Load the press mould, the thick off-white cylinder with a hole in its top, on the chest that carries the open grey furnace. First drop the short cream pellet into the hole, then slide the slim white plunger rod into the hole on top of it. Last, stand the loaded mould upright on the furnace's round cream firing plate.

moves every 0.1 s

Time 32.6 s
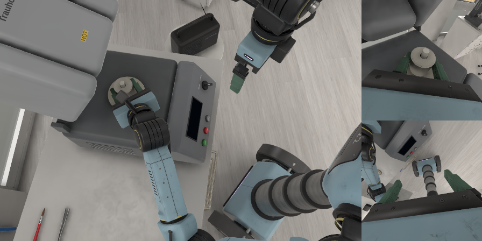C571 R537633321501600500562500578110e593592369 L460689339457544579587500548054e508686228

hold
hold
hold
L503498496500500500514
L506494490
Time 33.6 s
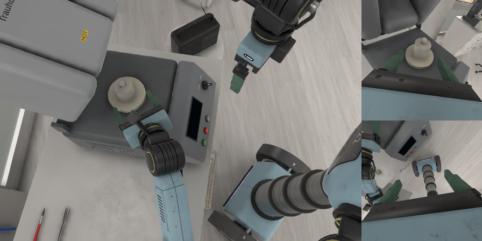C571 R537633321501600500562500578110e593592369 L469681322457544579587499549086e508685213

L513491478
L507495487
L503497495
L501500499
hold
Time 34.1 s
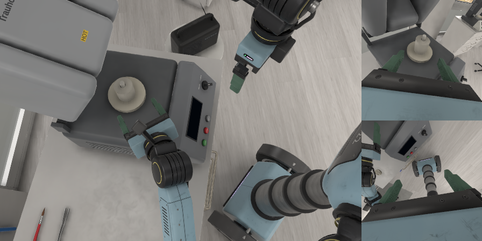C571 R537633321501600500562500578110e593592369 L472679317457544579587499549086e509683206

hold
hold
hold
hold
hold
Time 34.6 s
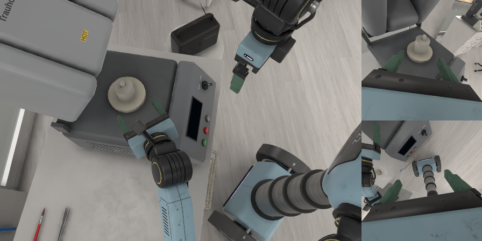C571 R537633321501600500562500578110e593592369 L472679317457544579587499549086e509683206

done
